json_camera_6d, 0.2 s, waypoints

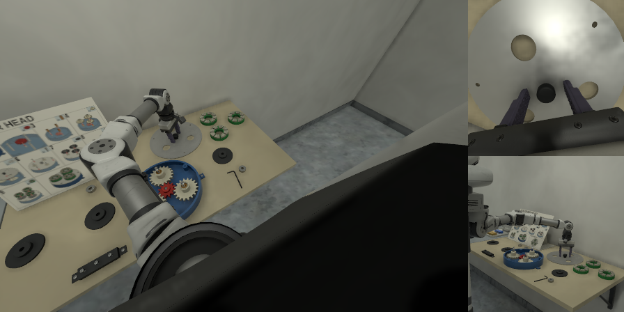R -307 -105 819, 0 62 79, -19 77 -61, 60. Base. Camera 604, 0 -61 -79
{"arm": {"position": [-0.307, -0.105, 0.819], "rotation": [0.982, 0.153, -0.115, -0.191, 0.773, -0.605], "gripper": 0.060}, "base": [0.000, 0.000, 0.000]}

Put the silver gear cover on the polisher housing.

{"arm": {"position": [-0.307, -0.105, 0.819], "rotation": [0.982, 0.153, -0.114, -0.191, 0.773, -0.605], "gripper": 0.020}, "base": [0.000, 0.000, 0.000]}
